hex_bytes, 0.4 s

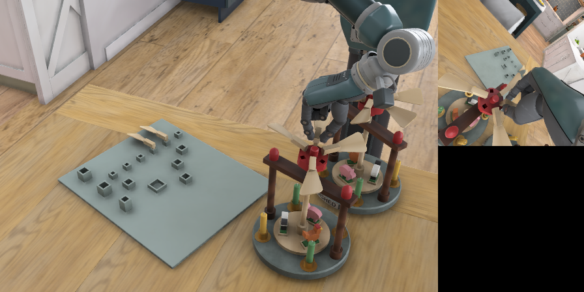R 177 602 800, -5 100 8, -95 -7 30, 0, tips 15 35 124, 17 56 126, 6 45 62, -10 43 56, -22 41 51. Base. Camera 869, 0 62 79, 100 0 0

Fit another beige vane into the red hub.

800805823800800800FFF8147FF801800800800800800800800800800800800800800800800
